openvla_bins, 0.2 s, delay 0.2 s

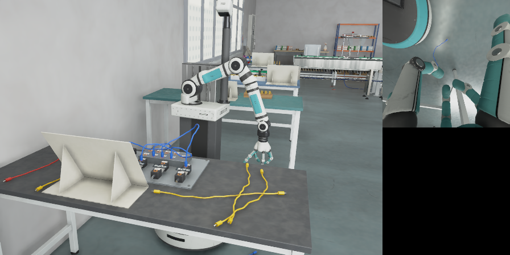R 449 228 2064, -1 96 28, 54 25 -81, 26, tips 0 -21 133, 113 -37 129, 12 17 133, -12 17 132, -113 -37 129. Base. Camera 1499, 1 -96 -29

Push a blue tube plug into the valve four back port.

127 144 133 128 128 128 42 128 128 128 128 128 128 128 128 128 128 128 128 128 128 128 128 128 128
